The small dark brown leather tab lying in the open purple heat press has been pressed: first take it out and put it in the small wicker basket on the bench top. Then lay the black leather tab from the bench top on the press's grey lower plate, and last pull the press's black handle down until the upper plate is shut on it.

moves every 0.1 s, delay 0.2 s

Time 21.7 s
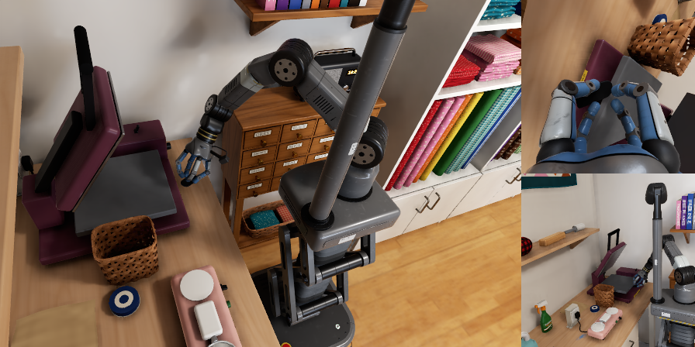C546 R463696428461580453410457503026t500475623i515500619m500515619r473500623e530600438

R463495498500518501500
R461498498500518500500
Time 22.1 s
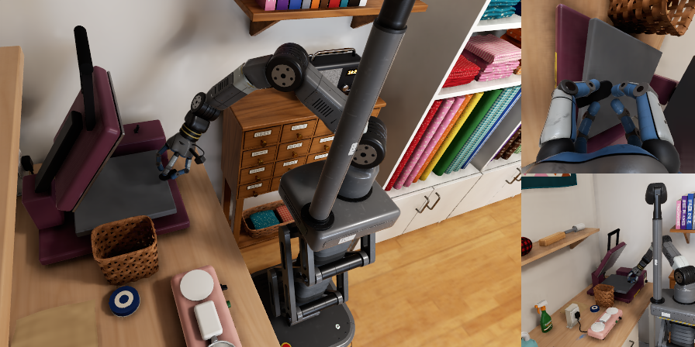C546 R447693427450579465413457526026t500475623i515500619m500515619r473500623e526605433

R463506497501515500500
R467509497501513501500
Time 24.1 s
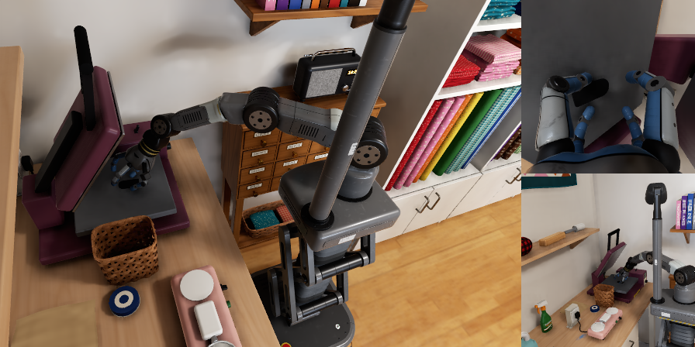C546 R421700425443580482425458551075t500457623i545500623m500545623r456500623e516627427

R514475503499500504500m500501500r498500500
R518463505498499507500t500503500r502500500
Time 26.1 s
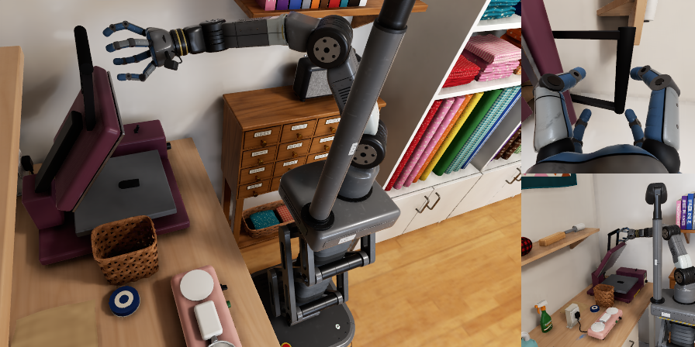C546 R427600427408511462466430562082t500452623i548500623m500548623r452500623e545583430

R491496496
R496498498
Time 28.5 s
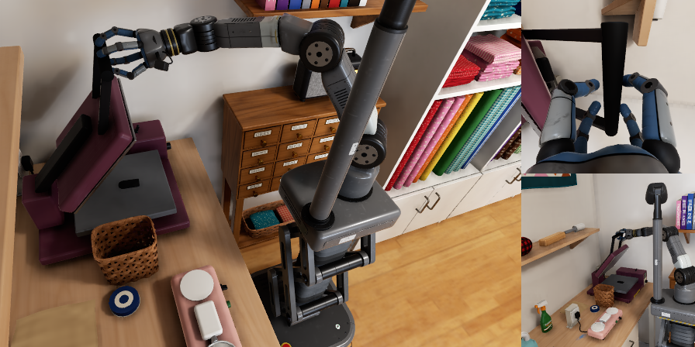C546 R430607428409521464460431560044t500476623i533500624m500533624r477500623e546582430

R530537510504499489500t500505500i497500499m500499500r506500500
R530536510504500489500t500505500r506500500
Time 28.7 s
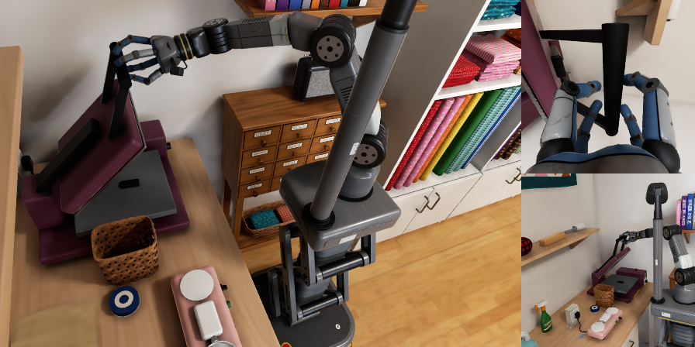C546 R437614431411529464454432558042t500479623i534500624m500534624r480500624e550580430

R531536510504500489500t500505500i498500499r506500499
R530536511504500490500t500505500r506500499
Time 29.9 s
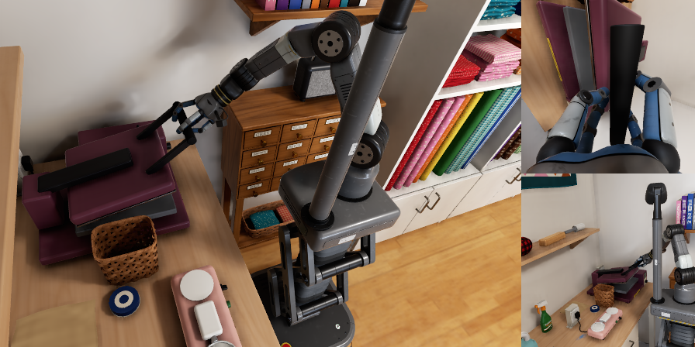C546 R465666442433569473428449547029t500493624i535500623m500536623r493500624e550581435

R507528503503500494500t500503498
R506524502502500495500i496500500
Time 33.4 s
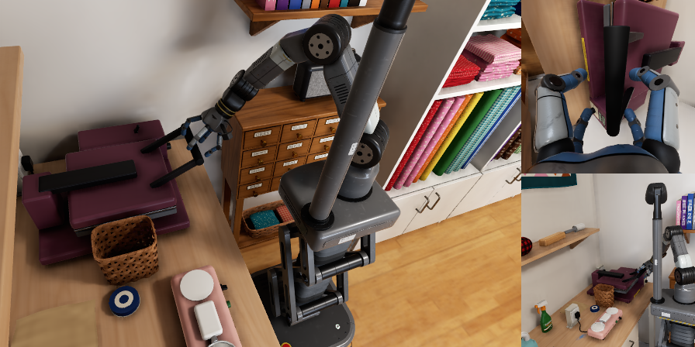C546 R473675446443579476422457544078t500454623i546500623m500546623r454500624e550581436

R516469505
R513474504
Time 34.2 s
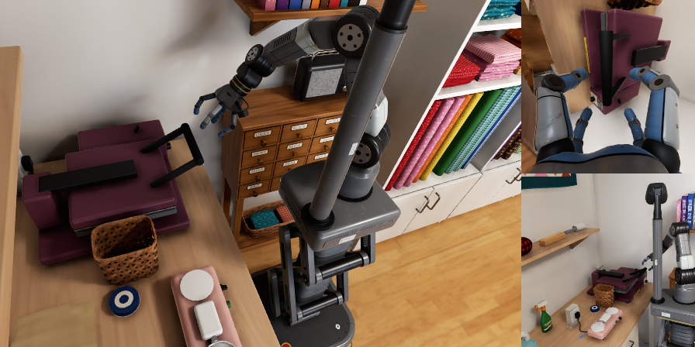C546 R480660449443579476422457544078t500454623i546500623m500546623r454500624e561575433

hold
hold
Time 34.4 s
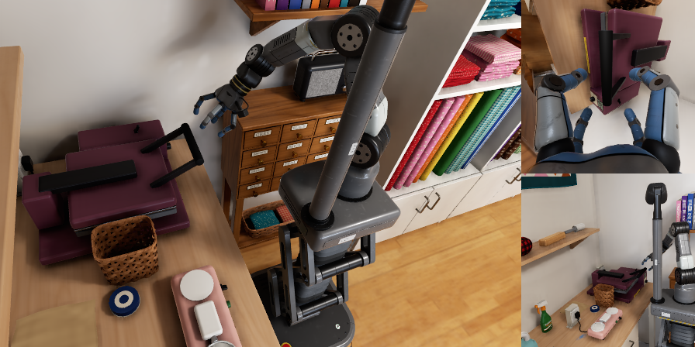C546 R480660449443579476422457544078t500454623i546500623m500546623r454500624e561575433

hold
hold
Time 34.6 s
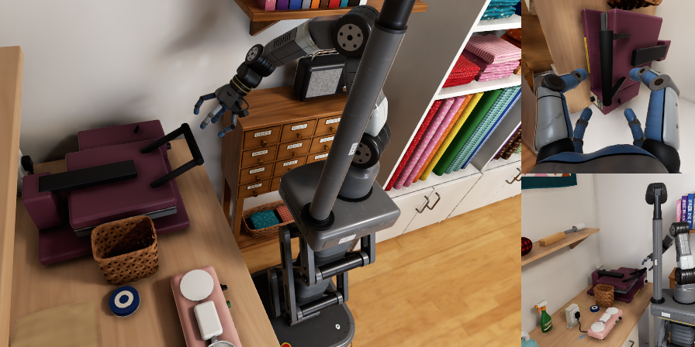C546 R480660449443579476422457544078t500454623i546500623m500546623r454500624e561575433

hold
hold
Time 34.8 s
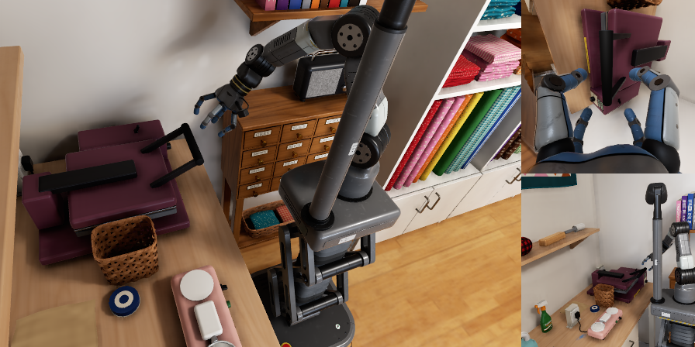C546 R480660449443579476422457544078t500454623i546500623m500546623r454500624e561575433

hold
hold
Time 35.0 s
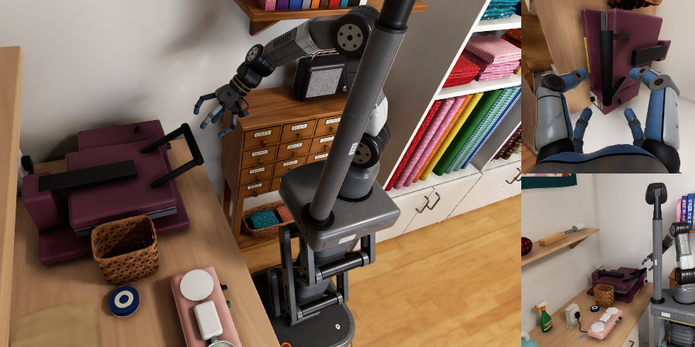C546 R480660449443579476422457544078t500454623i546500623m500546623r454500624e561575433

done
